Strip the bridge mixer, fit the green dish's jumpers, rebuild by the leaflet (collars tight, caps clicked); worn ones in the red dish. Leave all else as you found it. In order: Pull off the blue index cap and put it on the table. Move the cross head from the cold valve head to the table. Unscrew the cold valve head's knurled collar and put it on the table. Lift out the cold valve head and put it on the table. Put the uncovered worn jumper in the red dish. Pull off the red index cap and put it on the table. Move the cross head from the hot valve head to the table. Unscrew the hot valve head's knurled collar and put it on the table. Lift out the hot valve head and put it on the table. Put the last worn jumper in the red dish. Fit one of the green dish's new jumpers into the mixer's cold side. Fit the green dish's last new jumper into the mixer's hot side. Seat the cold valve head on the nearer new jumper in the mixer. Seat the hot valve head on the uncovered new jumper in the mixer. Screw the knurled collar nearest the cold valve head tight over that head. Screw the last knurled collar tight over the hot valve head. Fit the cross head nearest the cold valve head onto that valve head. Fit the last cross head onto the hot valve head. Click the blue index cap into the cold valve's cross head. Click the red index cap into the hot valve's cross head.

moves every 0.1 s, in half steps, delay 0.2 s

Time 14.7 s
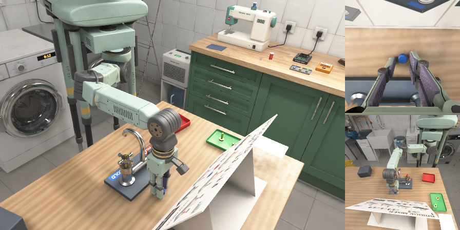C534 R500663393500600500440500420030e434609454

R477416508500504500500
R466406511500508500500
R459406510500510500500
R453408512500508500500
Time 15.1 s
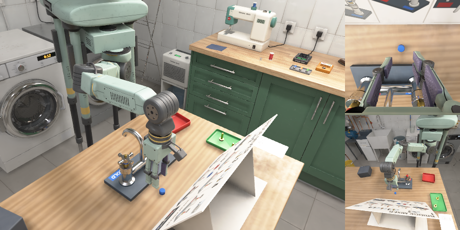C534 R497648394500600500438500421048e433603456

R448412515500508500500
R440428517500510500500
R435448519502510501500
R437480518502510501500
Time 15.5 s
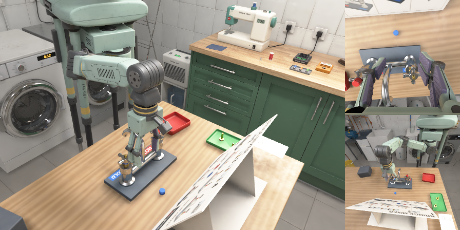C534 R486628396501600499433500426070e428593460

R444508514500510500500
R461520510500508500500
R479518505502506500500
R492510502
